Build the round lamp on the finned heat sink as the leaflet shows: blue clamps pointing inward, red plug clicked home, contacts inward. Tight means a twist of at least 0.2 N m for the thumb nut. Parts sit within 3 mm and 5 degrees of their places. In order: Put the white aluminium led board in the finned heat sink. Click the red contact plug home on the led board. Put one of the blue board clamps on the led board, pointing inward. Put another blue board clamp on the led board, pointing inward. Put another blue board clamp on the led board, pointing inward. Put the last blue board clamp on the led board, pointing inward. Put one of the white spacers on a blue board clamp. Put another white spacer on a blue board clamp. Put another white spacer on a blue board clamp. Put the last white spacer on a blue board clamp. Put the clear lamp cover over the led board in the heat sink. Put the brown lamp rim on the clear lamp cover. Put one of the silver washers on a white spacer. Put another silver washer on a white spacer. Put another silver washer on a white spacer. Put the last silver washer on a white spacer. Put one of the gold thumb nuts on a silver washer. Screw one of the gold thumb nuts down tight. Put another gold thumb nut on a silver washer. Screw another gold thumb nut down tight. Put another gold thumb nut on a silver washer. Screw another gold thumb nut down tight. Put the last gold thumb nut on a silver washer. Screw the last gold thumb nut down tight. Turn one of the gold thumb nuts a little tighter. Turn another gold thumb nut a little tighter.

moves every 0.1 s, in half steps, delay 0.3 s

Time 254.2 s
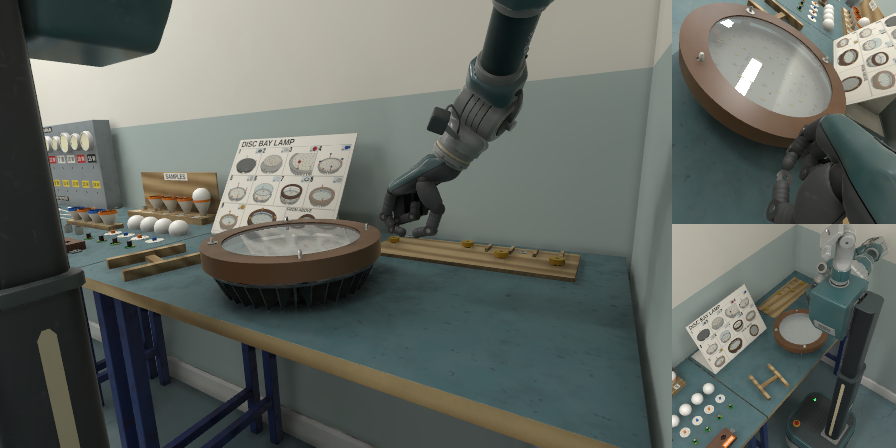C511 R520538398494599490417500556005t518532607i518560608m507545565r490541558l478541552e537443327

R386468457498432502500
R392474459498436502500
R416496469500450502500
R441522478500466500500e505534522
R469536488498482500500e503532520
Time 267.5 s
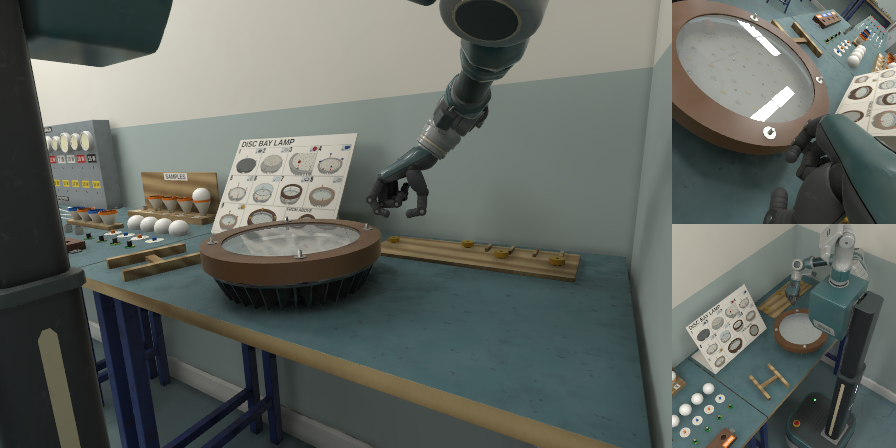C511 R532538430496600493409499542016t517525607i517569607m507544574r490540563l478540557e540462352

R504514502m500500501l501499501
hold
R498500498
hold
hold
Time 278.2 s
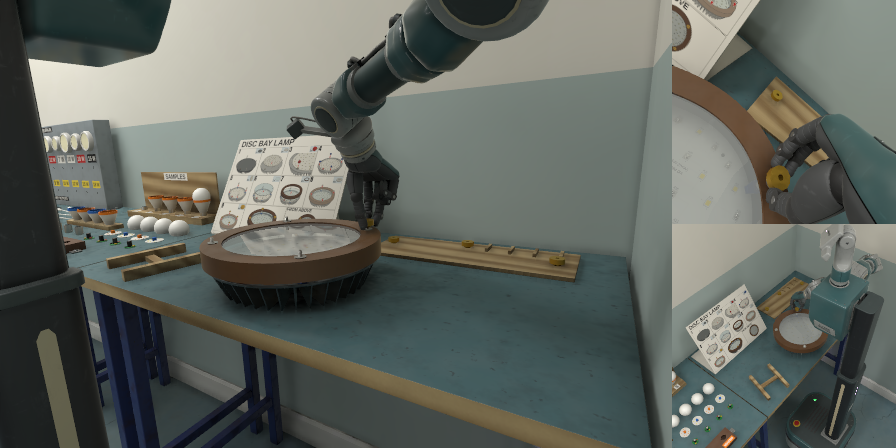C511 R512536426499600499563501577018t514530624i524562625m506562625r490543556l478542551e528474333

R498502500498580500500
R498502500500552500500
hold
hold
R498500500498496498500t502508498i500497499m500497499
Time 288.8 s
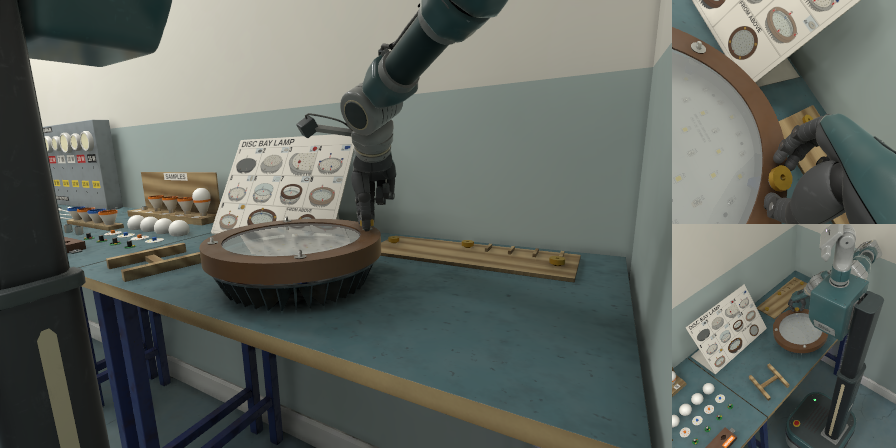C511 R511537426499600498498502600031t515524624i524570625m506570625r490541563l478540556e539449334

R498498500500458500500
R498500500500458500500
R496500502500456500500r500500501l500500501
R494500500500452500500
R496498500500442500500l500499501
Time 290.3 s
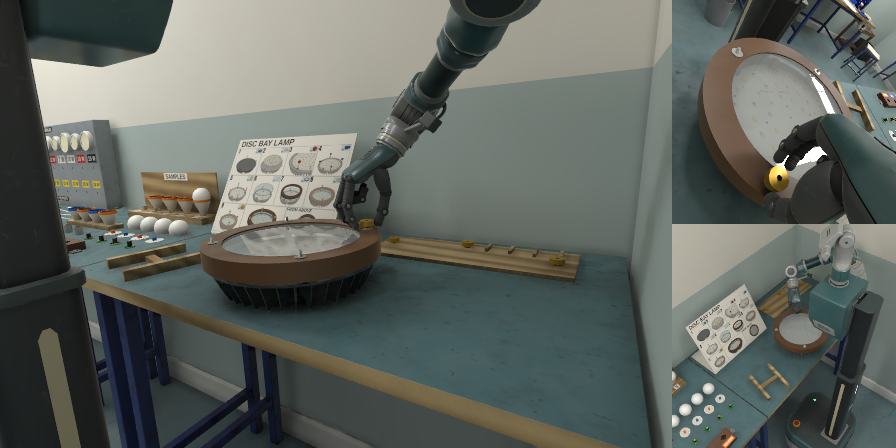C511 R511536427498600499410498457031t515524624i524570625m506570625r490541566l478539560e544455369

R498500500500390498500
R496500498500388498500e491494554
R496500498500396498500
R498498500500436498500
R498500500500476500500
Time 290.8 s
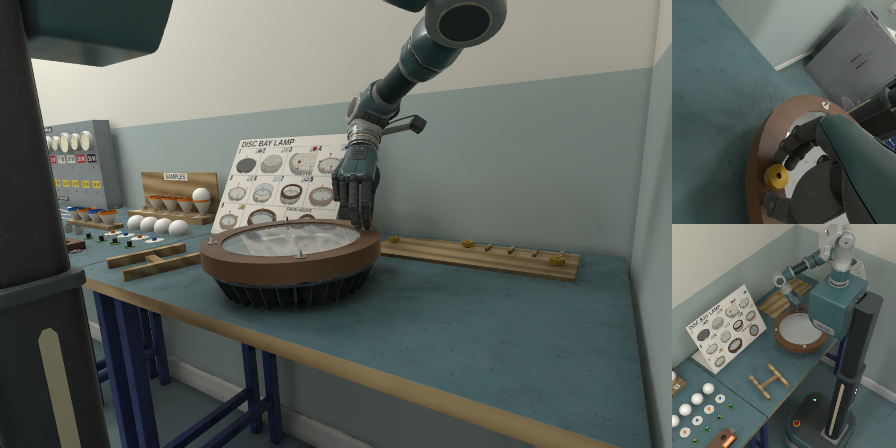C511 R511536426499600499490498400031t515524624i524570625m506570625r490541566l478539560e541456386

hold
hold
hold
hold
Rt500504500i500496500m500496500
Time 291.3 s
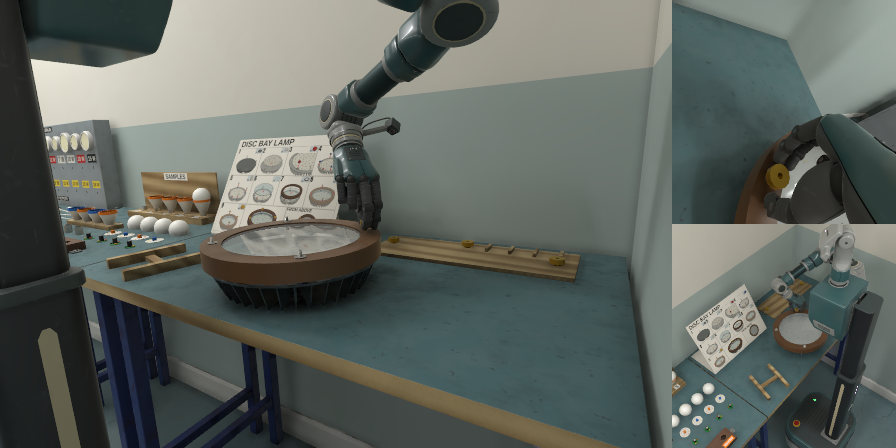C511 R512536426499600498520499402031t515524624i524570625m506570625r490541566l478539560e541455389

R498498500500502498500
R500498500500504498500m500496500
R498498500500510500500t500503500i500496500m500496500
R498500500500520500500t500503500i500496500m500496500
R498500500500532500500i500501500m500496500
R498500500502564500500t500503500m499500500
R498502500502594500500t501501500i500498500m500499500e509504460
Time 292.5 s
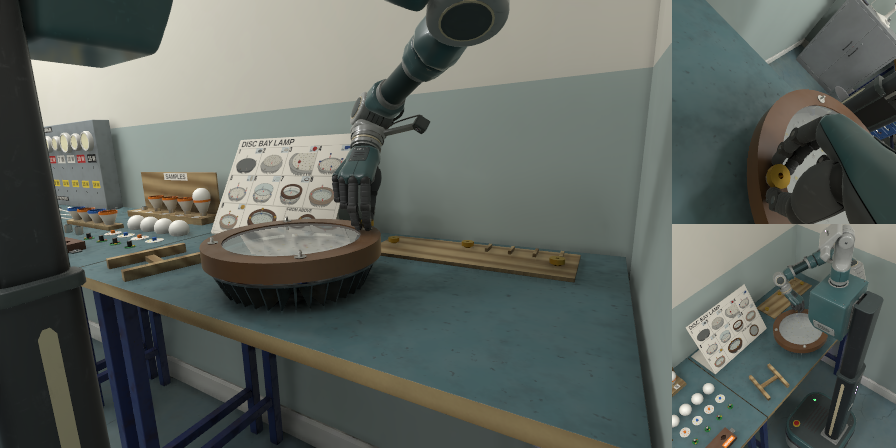C511 R512537426499600499443499418019t514530624i524565625m506563625r490541565l479539559e543457377

R496500498502610500500l500500498
R496500498502608500500t503510497r500500497l500500498
R496500498500606500500
R496500498500594500500r500501497l500501498
R496500498502580500500e492474443
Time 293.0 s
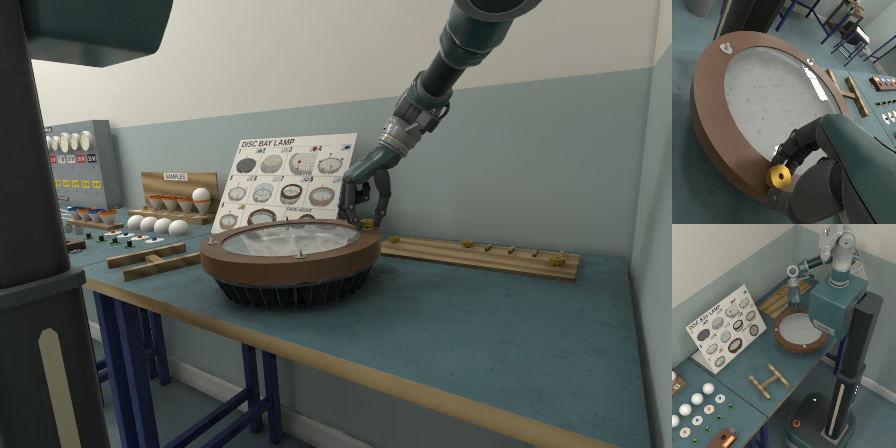C511 R512537426499600499400500506018t514530624i524564626m506562625r490540561l479540555e544453354

R496500498502568498500
R494500498502558498500i499494498r500501498l500501498
R494500498502552500500
R494500498500548500500
R494500500500544500500t504510497r500501499
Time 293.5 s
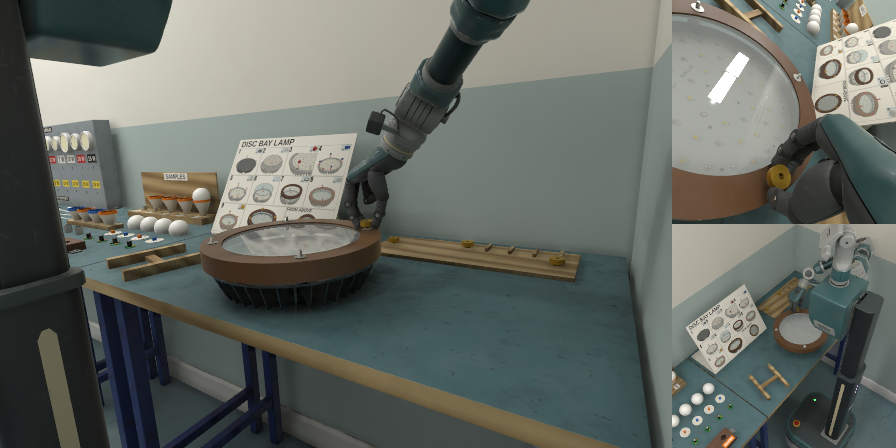C511 R512537426500600499433501575018t514531624i524564626m506562625r490541558l478541553e542447340

R494500500500542500500
R494500498500540500500
R494500498500540500500
R494500500500542500500
R494500500500546500500
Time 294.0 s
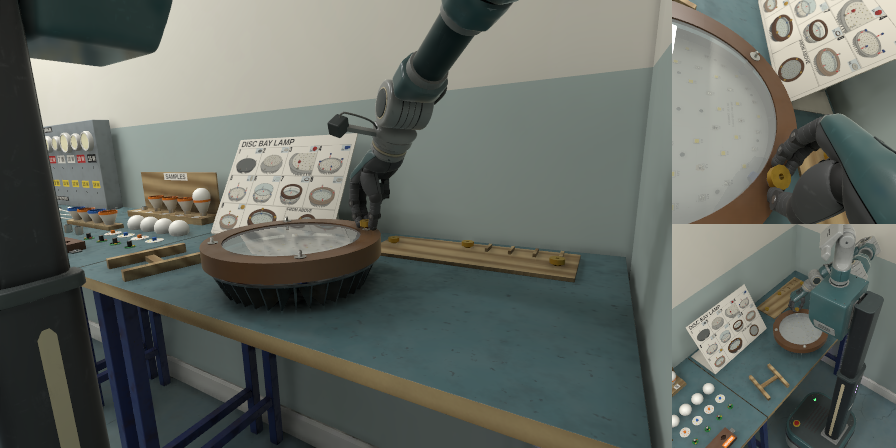C511 R512537426499600499470500595018t514530624i523564625m506562625r490543556l478542551e540447336

R494500500500548498500
R494498500500552498500
R494498502500558500500e497526510
R494500502500564500500
R494498502500576500500
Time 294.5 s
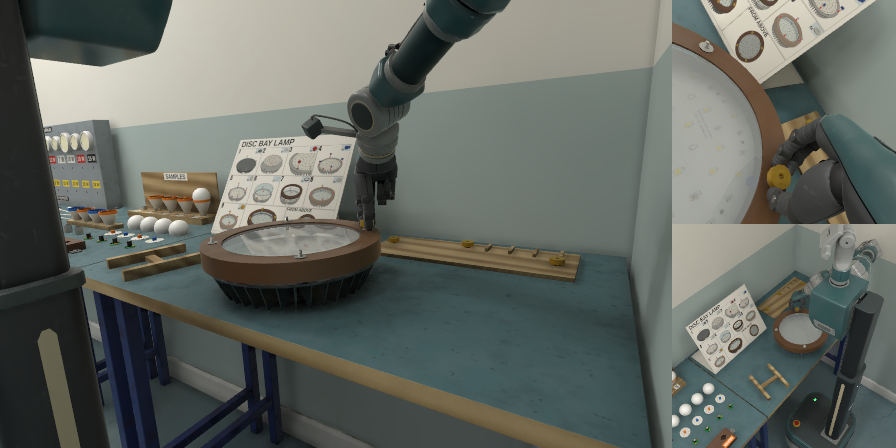C511 R512537426499600500510500599018t514530624i523564625m506562625r490543556l478542551e538451334

R494498502500588500500
R494500504500594500500
R494498504498596498500e480584563
R496498504498596498500
R496498504498588500500
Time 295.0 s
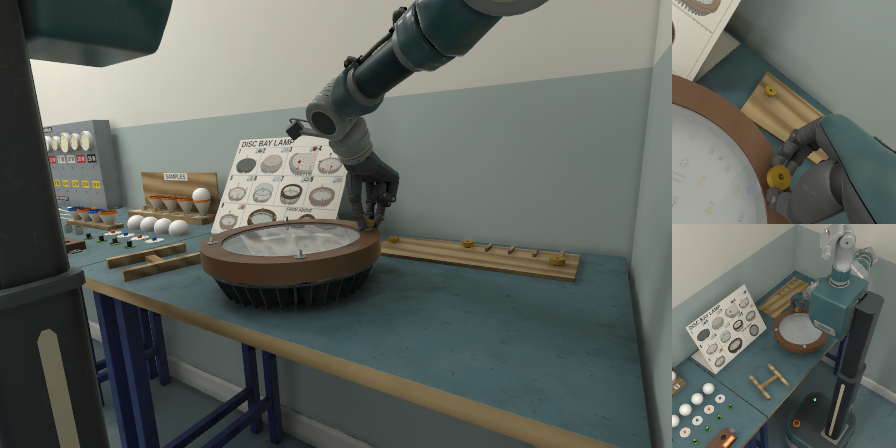C511 R512537426499600500571501570018t514530624i523564625m506562625r490543556l478542551e536467342

R494498502498556500500
hold
hold
R496498502500500500500
Rt505511498
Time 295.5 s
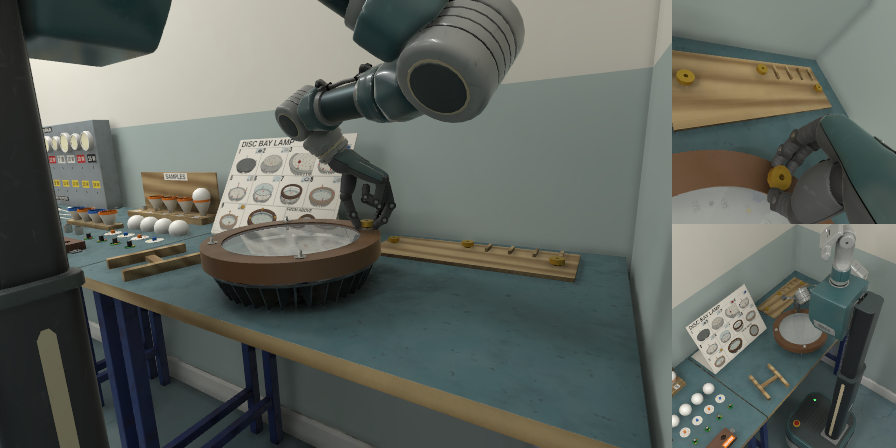C511 R512537426500600500600500509018t514530623i523563625m506562625r490543556l478542551e530482354

Rt504508498i500496498m500497499
R496496502498496500500t501503500i500498500m500499500
R496496502498486500500t500499500i500501500m500501500
R496496502500448500500t500498500m500501500
R496498500500410500500t500498500i500502500m500502500e538416436
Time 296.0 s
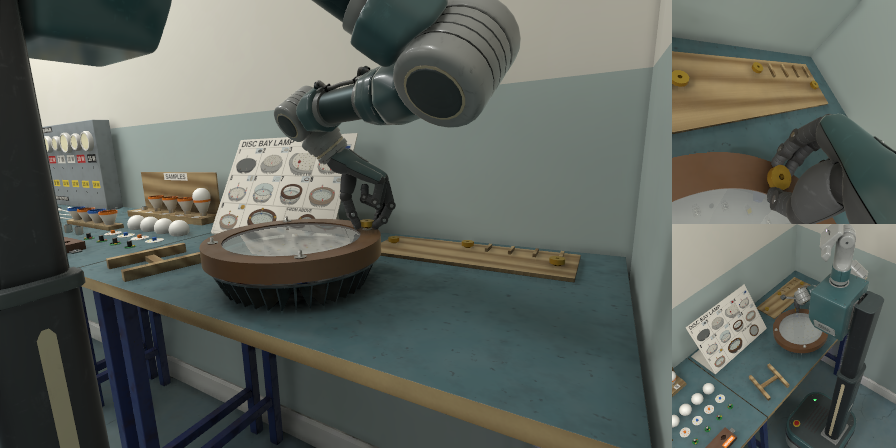C511 R512537426500600500600500510018t514530624i524564625m506563625r490543556l478542551e530482354

R498498498500392500500t500498500i500503500m500502500
R498498498500390502500t500496500i500505500m500505499r500499501l500499501
R498498498500394502500t501495500r500499504l500500503
R498500498500402500500m500504500l501498505
R498500500500416500500t501499500i500501500r500499507l500499503
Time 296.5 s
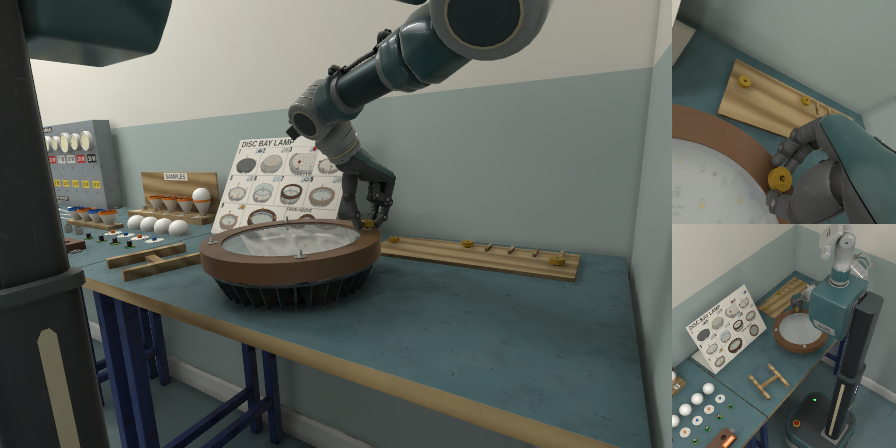C511 R511537426499600500566501575026t514526624i524568625m506566625r490542556l478542551e537462340

R500500500500428500500l501498504
R500498500500440502500r500499505
R500498500502450502500l501499503
R498498500502456500500
R498500500500458500500l500500502
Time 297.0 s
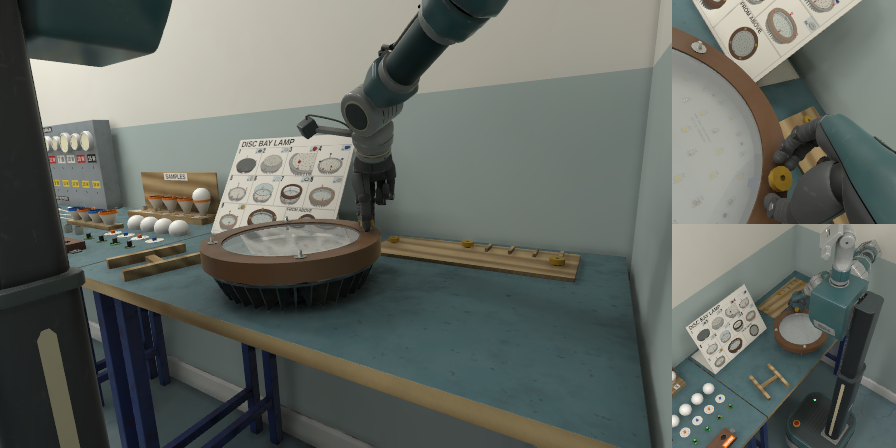C511 R511537426499600499497501600032t515523624i524570625m506570625r490541565l479539557e539449334

R498500500500458500500
R496500502500458500500
R496500500500456500500
R496498500500452500500e508498525
R496498500500444500500
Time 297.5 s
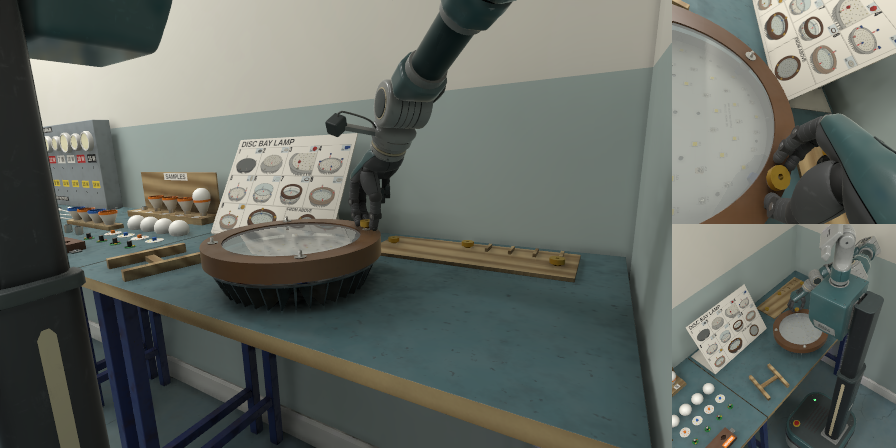C511 R512537426498600499459500591032t515524624i524570625m506570625r490540566l479539560e541446337

R494498502500434500500
R494500500500416500500
R494498502502400500500
R496498502502392500500
R496498502500390500500e506522591
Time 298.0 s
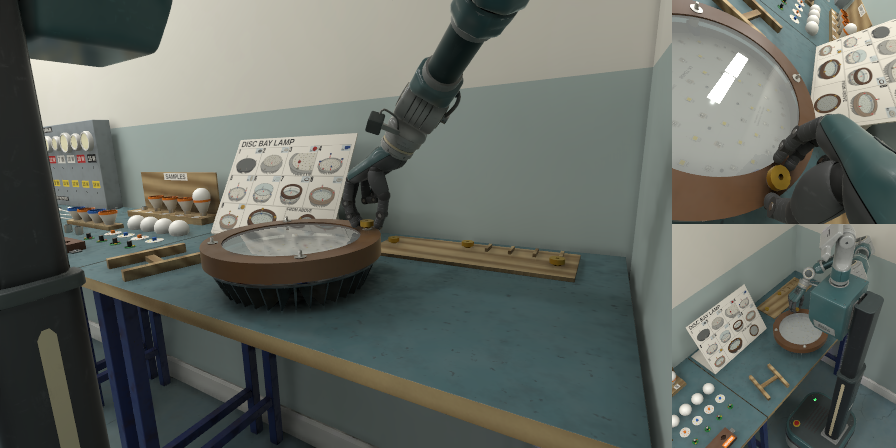C511 R512537426499600499416500554032t515524624i524570625m506570625r490540566l479539560e543449346

R496498500500390498500
R498500500500388498500
R498500498500388498500e494510590
R498500500500388498500
R498500500500388496500
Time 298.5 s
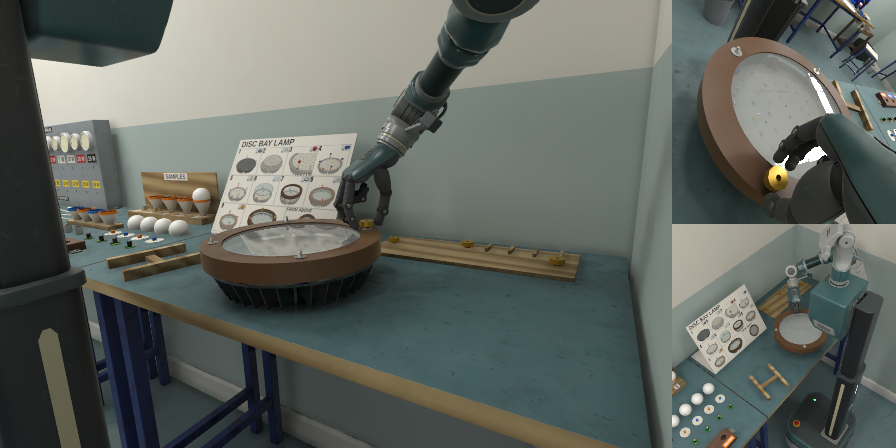C511 R512537427498600500415498448032t515524624i524570625m506570625r490540566l479539560e544455369

R496500498500388496500e490494565
R496498498500390496500
R498498500500398498500
R498500500500434498500
hold
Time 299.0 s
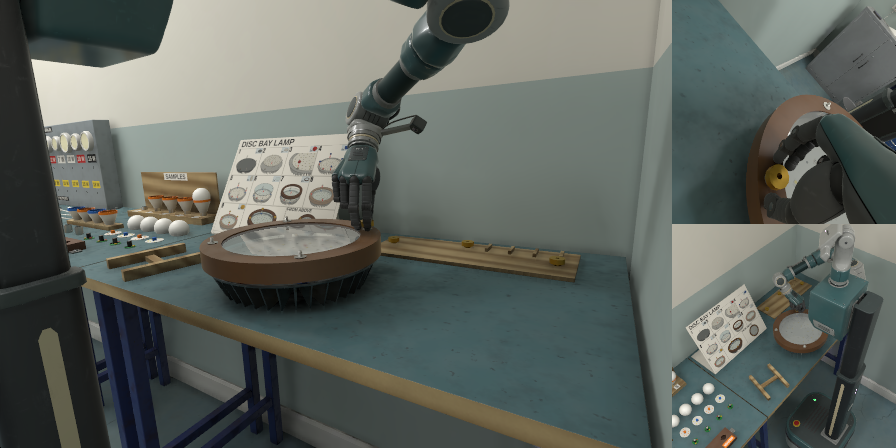C511 R512536426499600500491500400032t515524624i524570625m506570625r490540566l479539560e542454387

R498500500
hold
R496498500500500500500t500502500i500497500m500497500
R498500500t500504500i500495500m500495500
Ri500495500
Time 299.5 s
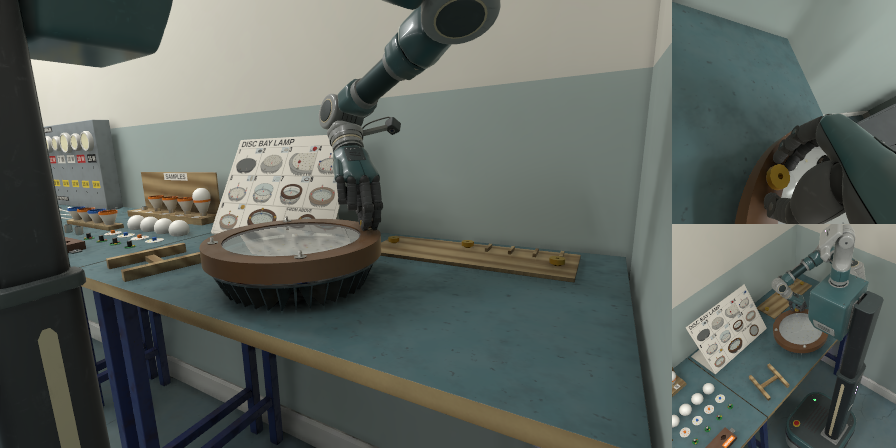C511 R512537426499600500520500402032t515524624i524570625m506570625r490540566l479539560e541454389

Rt500503500i500495500m500495500
Rt500503500i500499500m500495500
Rt500503501m500495500
Rt500503501i500501500m501500500
Rt500504500
Rt500503499i500497499m500497499
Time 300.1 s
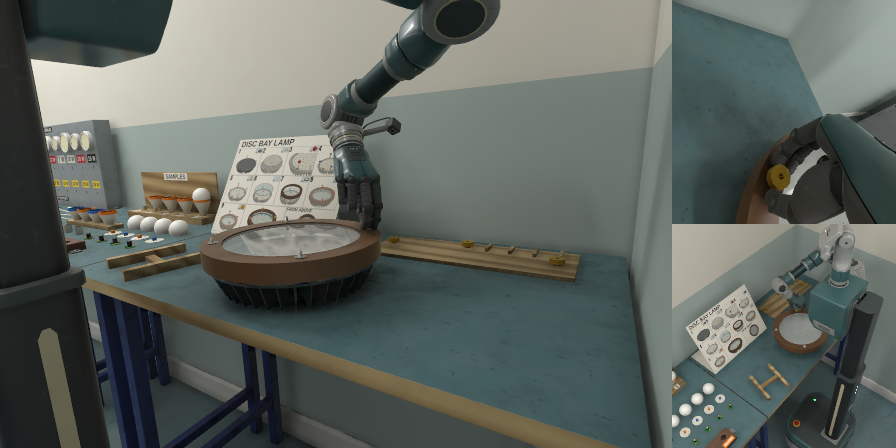C511 R512537426499600499520500402021t515528624i524566626m506564626r490540566l479539560e541454389

Rt501506498i499494499m499493498r500500499l500500498
Rt501509497i499492498m499491497r500500497l501500497
hold
Rt501511497r500500497l501501497
R498498502500504500500r500500497
R498498502500510500500l500500498
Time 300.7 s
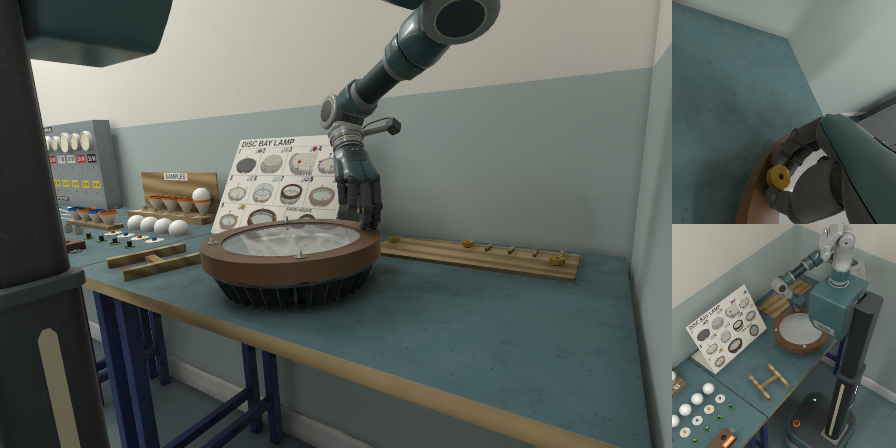C511 R512537426499600499520500402018t515531624i524564625m506562625r490540564l479539557e541454389

R498500502500520500500r500500497l500500498
R498500502500534500500
R498500500500564500500t502510497r500500497l500501498
R498500500502594498500e509504460
R498502500502610500500
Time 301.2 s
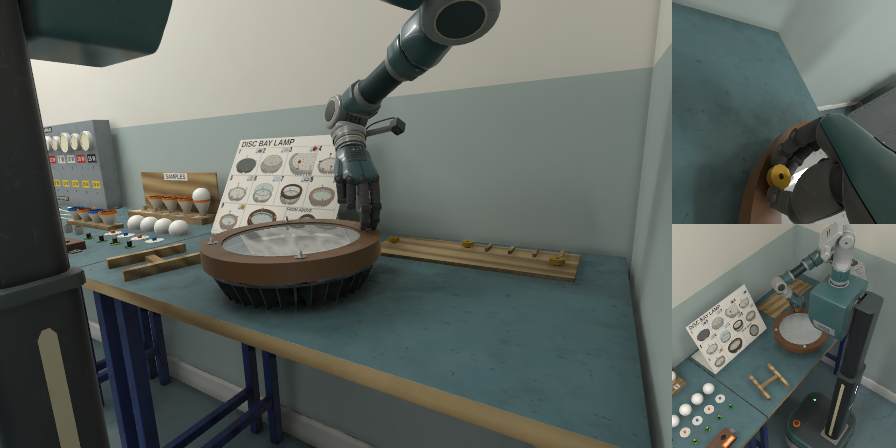C511 R512537426499600499505499400017t514531624i524565625m506562625r491540560l479540554e541455388

R498502498500612500500r499501498l500501498
R498500498500612500500e509500426
R498502498500612500500
R498502498502614500500m500495498r500502499e506486410
R498500498502612500500
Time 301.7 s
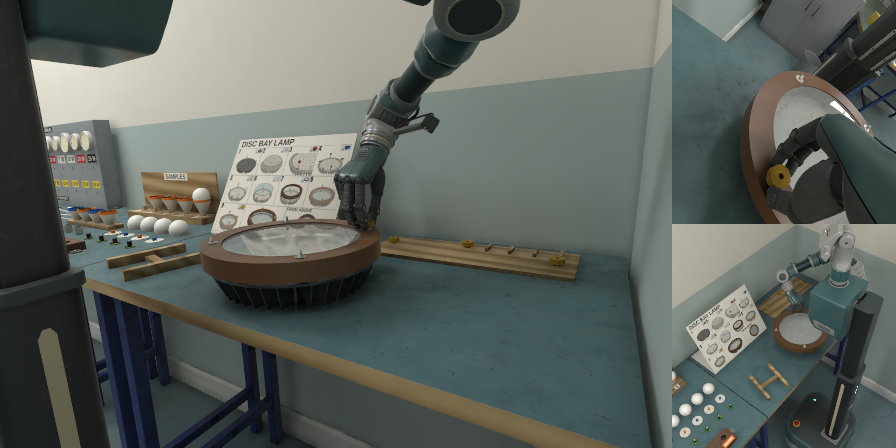C511 R512537426500600499421500438017t515531624i524564625m506562625r490541557l478541551e543456374

R496502498502610500500
R496502498502606500500
R496500496502594500500
R496500498502580500500
R496502498502568500500e494474462
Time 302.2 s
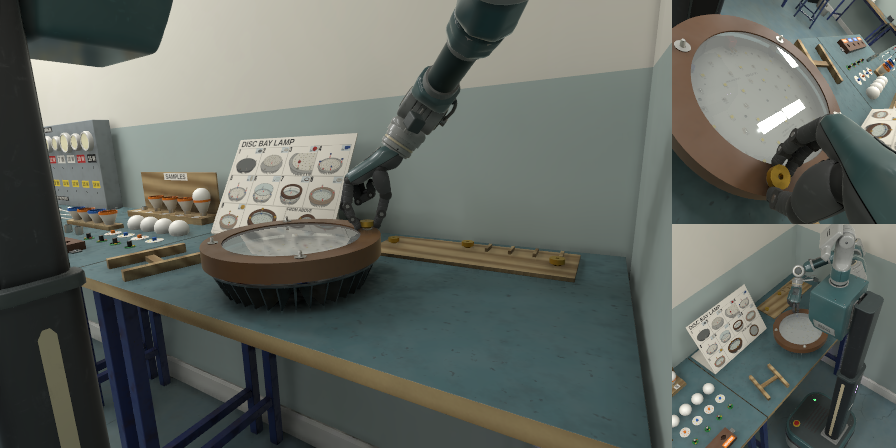C511 R512537426500600499406501535017t515530624i524564625m506561625r490543556l478541551e543451350

R494502498502558500500
R494502498500550500500
R494500498500546500500
R494500498500544500500
R494502500500542500500
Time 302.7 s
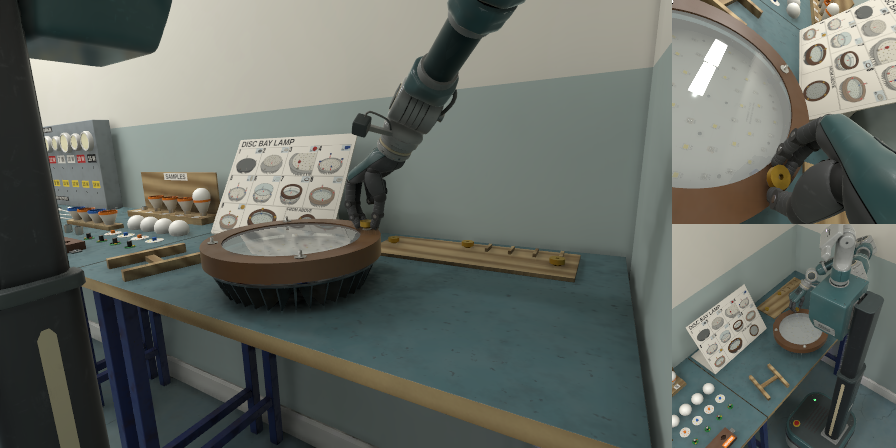C511 R512537426500600499444500583017t514530624i524564625m506561625r490543556l478541551e542446340

R494502500500540500500t503511497l500501500
R494500500500542500500
R494500500500544500500
R494502500500544500500
R494502500500546500500
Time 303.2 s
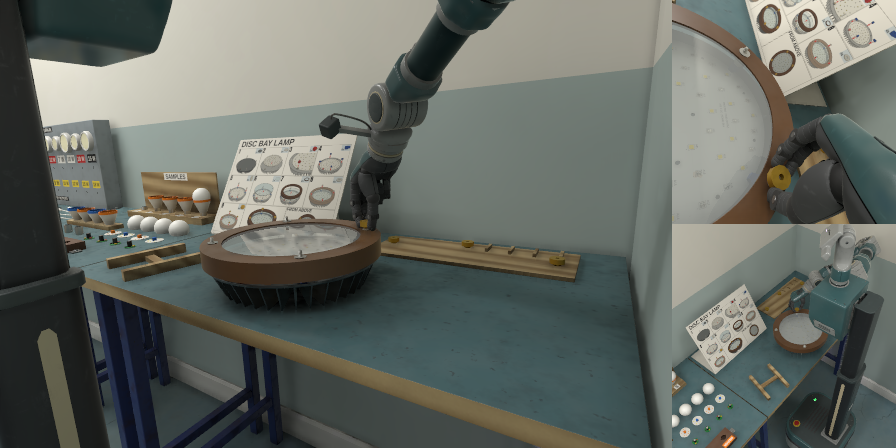C511 R512537426500600499479501598017t514530624i524563625m506562625r490543556l478542551e540447336

R494500500500552500500
R494500502500558500500
R494500502500566500500t504512497
R494500502500578500500
R494500502500588498500
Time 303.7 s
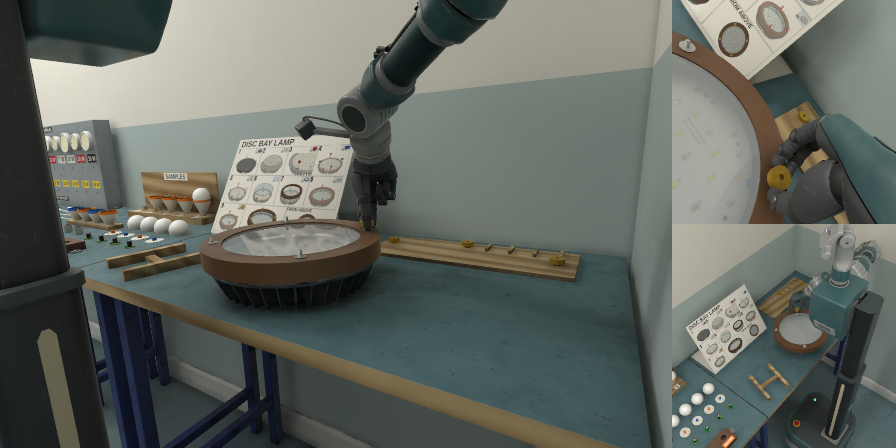C511 R512537426500600499525501597017t514530624i524563625m506562625r490543556l478542551e539452335

R494500502500594498500e485578553
R496500504500596500500
R496500504500596500500
R494500502498590500500
R494500502498556500500t506512497i499496499
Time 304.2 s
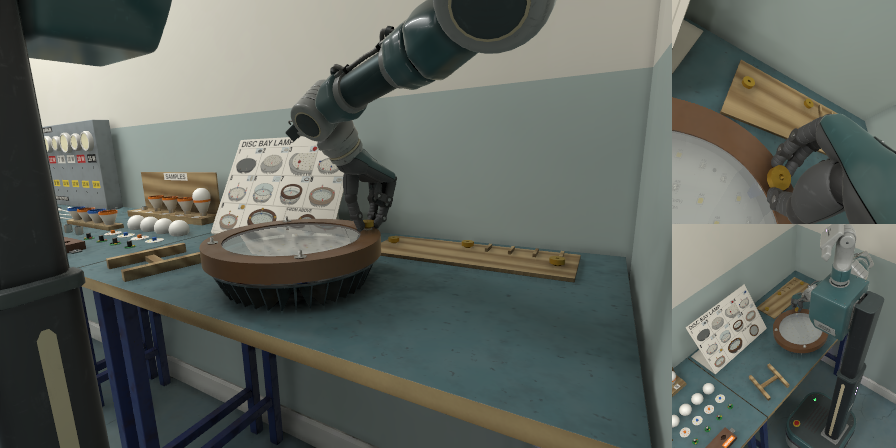C511 R512537426500600500587500550017t514530624i524563625m506562625r490543556l478542551e535470346

R496500502498520500500
hold
hold
R496498502498496500500t503509498i499496499m500496499
R496496502498486500500t501503500i500498500m500499500e512482493
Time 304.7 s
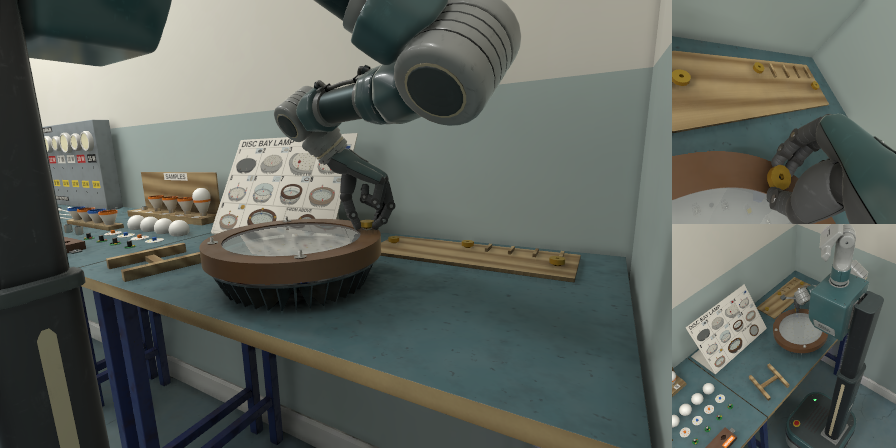C511 R512537426500600500600500510018t515530624i524564625m506562625r490543556l478542551e530481354

R498496502500448500500t500499500i500501500m500501500
R498498502500410500500t500499500m500501500
R498498498498392500500t500498500i500502500m500502500
R498500498498390500500t500498500i500503500m500502500
R498500498498394502500t499495499i500505500m500506499r500499502l500499501
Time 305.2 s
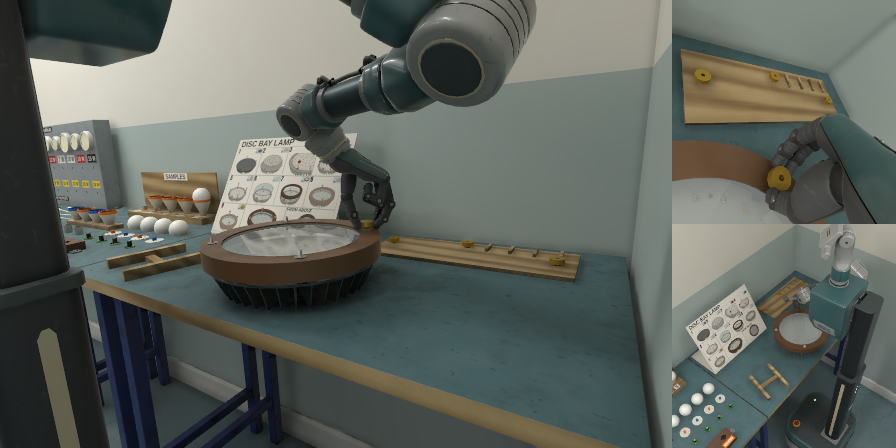C511 R512537426500600500590500544021t515528625i523565625m506564626r490543556l478542551e534472347

R498500498500402502500r500497503l500500503
R498498500500416500500t500497500r500498506l500499504
R498498498500430500500r500499504l501498506
R500500500500442502500r500500503
R500498500500450502500r500500502l500499502
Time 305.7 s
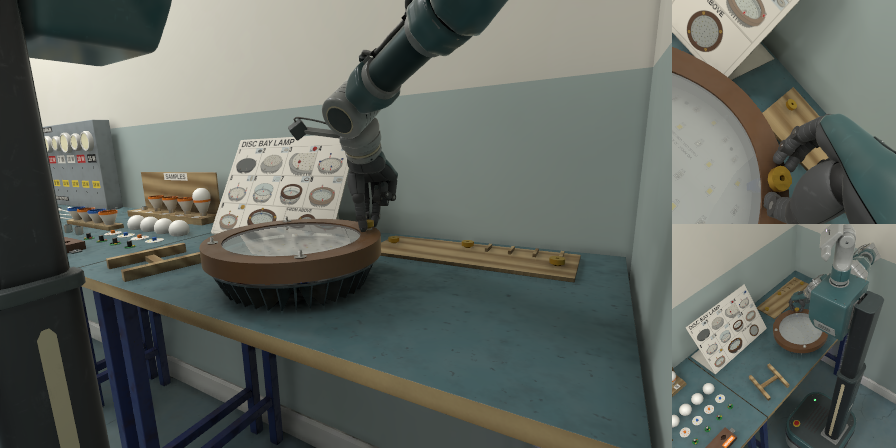C511 R511537426500600499519501598032t515523624i524570625m506570625r490540559l478542553e538452335

R498498500500454500500r500500502l500500502
R498500500500458500500r500500502
R498500500500458500500r500500502
R496500500500458500500r500500502e509490519
R496500500500456500500r500500502l501499501
